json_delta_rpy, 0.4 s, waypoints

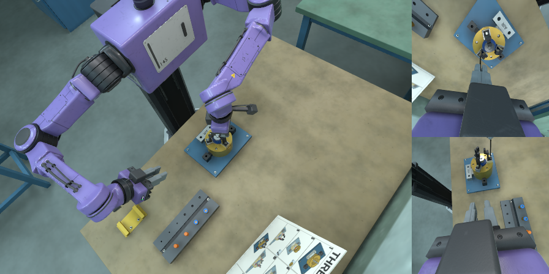R 384 -354 192, 0 71 -71, 100 0 0, 20. L 447 -114 177, 0 0 -100, -54 84 0, 3. Base. Camera 715 -342 898, -38 22 -90, 74 66 -15

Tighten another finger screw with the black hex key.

{"right": {"position": {"x": 0.0, "y": -0.1, "z": 0.2}, "rotation": {"roll": 0.0, "pitch": -0.1, "yaw": -0.1}}, "left": {"position": {"x": -2.1, "y": 0.3, "z": -0.3}, "rotation": {"roll": -0.1, "pitch": -0.1, "yaw": 60.1}, "grip": 0.00}, "base": {"forward": -0.1, "left": 0.0, "turn_left": 0.0}}
